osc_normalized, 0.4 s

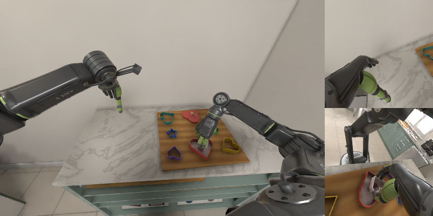R 349 -361 78, -1 -1 -100, -42 91 -1, 43, tips 15 18 124, 24 75 125, 6 76 125, -10 43 56, -22 42 51. L 569 -10 272, 0 0 -100, -100 0 0, 96, tips 15 12 123, 21 -106 124, 4 -106 125, -13 -107 122, -28 -104 102. Base. Camera 103 -34 584, 72 -29 -63, -37 -93 0

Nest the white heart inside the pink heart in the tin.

[0.014, -0.001, -0.056, -0.023, 0.007, -0.010, 0.42, 0.000, 0.000, 0.000, 0.000, 0.000, 0.000, 0.000, 0.000, 0.000, 0.000, 0.000, 0.000, 0.000, 0.000, 0.000, 0.000, 0.000, 0.000, 0.000, 0.000, 0.000, -1.00, 0.000, 0.000, 0.000, 0.000, 0.000, 0.000, 0.000, 0.000, 0.000, 0.000, 0.000, 0.000, 0.000, 0.000, 0.000, 0.000, 0.000, 0.000]
